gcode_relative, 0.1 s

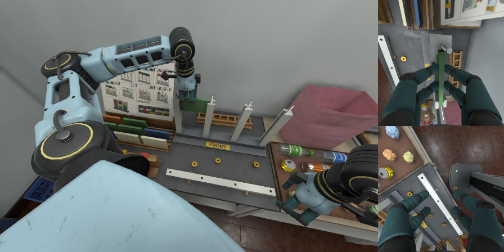R 346 -125 238, 0 0 -100, -100 0 0, 42, tips 18 -29 131, 19 29 131, -19 29 131, -19 -29 131. L 441 329 291, 19 2 -98, 85 49 17, 5, tips 18 11 130, 19 -10 130, -19 -10 130, -19 11 130. Base. Head 41 52. Camera 110 50 663, 46 40 -79, 65 -76 0

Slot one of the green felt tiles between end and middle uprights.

T2 G91 G1 X-0.1 Y-0.4 Z-15.8 A1.4 B-2.4 C0.0 S0.0
